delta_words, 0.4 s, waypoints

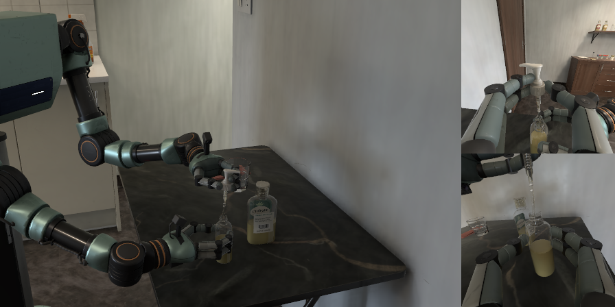R -19 577 967, 81 4 59, 58 9 -81, 33, tips 0 -23 145, 12 26 146, -12 29 146. L -9 455 975, 40 0 -92, -92 2 -40, 14, tips 0 17 144, 12 -13 146, -12 -16 146. Camera 1427, 0 36 93, 100 -1 0

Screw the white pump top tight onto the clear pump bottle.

R right 0 close 15t500526489i500477492m500480494 L left 6 down 38 tipaway 0 close 14t500482493i500513495m500516493
